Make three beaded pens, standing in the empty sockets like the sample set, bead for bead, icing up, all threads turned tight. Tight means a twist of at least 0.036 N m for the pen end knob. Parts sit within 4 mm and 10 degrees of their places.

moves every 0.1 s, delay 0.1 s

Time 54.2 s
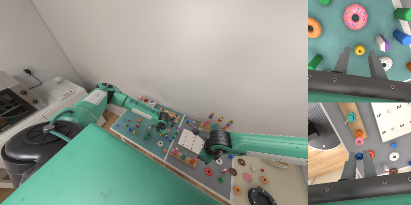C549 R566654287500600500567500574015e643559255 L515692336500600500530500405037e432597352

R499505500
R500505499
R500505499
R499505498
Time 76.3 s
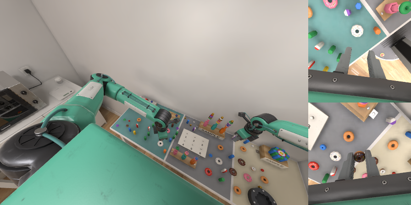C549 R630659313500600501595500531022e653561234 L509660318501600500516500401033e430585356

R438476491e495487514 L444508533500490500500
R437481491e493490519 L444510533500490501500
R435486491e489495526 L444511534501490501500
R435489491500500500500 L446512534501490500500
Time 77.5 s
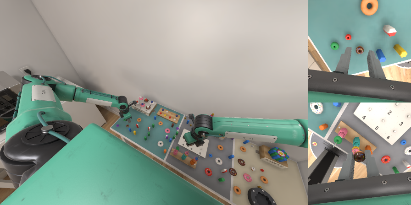C549 R551651302501600500595499531022e633559269 L447683362500600500552500415033e379571331

R471507494 L497524514e513509511
R482506496 L502516508
R491503497 L503506503
L501501499
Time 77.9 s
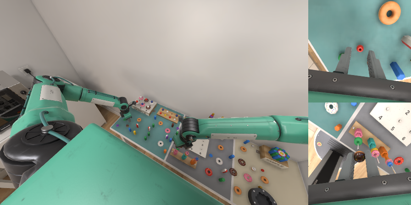C549 R540653300500600500595500531022e623563278 L446692367501600500554499416033e383574335

hold
L500499499
hold
hold
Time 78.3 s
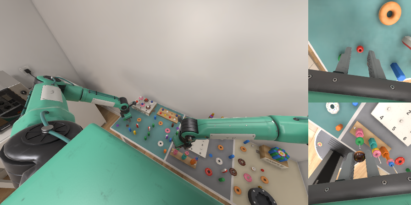C549 R539653300500600500595500531022e623563278 L446692368501600500554500416033e384575335

R502500499 L501498498
R503500498 L502498498
hold
hold
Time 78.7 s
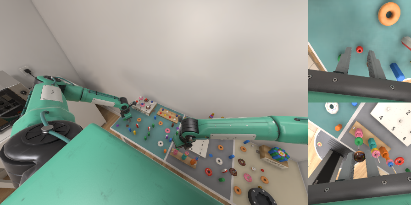C549 R540653300500600500595500531022e623563278 L446692368501600500554500416033e384575335

hold
R500500499
R499501501
R499501503
R498501504
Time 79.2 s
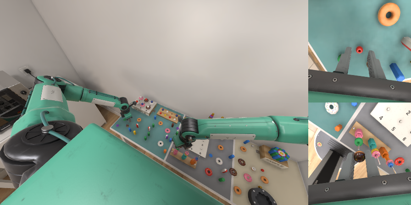C549 R540654301500600500595500531022e623564278 L446692368501600500554500416033e384575335

R498502503
R499504501
R500505499
R500505499
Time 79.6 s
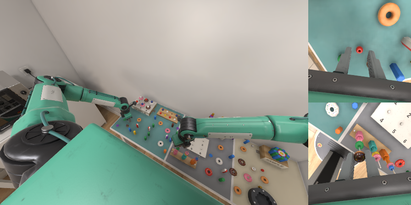C549 R539655302500600500595500531022e622564279 L446692368501600500554500416033e384575335

R500505499
R501504498
hold
hold
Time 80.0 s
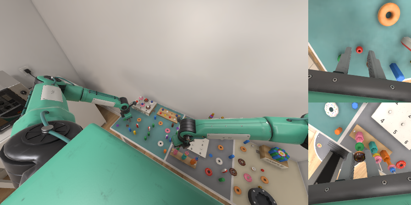C549 R539657302500600500595500531022e622566279 L446692368501600500554500416033e384575335

R500500499 L501500499
R500507499 L500504499
R500514499 L500508498501500501500
R500517499 L500509498
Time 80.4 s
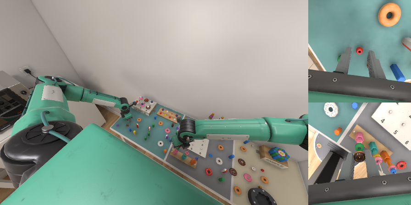C549 R539659302500600500595500531022e621567279 L446693368500600500554500416033e384575336

R500516499 L501508499
R500512499 L501505500
R500508498 L500503499
hold
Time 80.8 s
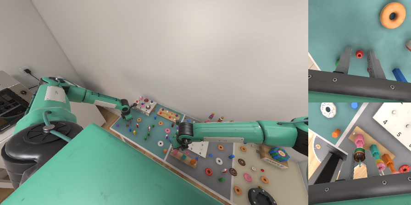C549 R539665302500600500595500531022e620572279 L446697368500600501554501416033e386577336

hold
hold
R501499499500500500512 L501499499500500500477
hold
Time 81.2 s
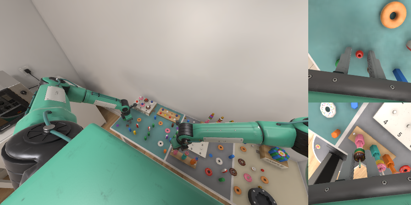C549 R539666302500600500595500531022e620572279 L446697368500600501554501416031e386577336

hold
hold
R500495499 L500494498
R500488499 L500486498500500500494
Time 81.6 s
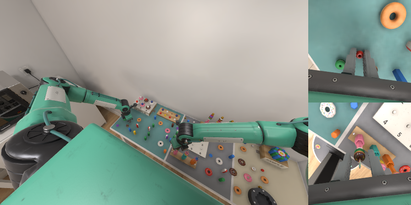C549 R539666302500600500595500531034e620572279 L446697368500600500554501416014e386577336

R501480502e502486501 L504474496
R503473509501499501500e502479501 L511463491
R506476522502498501500e504480500 L521457484
R510489537504496501500 L530458479
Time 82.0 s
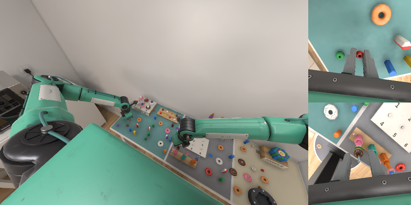C549 R540657305499600501595500532034e621567279 L449686365500600501554501416014e383574334

R513503547505495502503 L536463475
R513511551506493503500 L540468472
R512518550507493503500 L543472470
R511523547507493503500 L544475468e523504518
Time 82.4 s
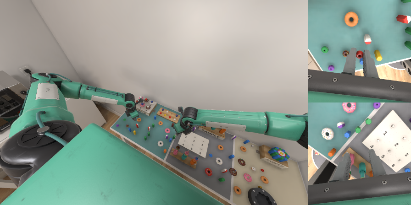C549 R545659325496600507592501539037e621566279 L464671355500600501554501416014e384571336

R511528543507493503500 L544477468e527505520
R510532540508492503500 L545479468e533507522
R508537534508493503500 L546482467
R506540528506494503500 L547484467
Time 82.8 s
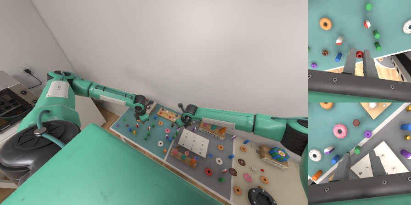C549 R549673345490598517587500550037e617577280 L485661341500600501554501416014e398574346

R505539520505495503500 L547485466
R502536512504496502500e487524501 L547486466e551512520
R501529505 L548487466e556512518
R500519501 L548488466e558512515
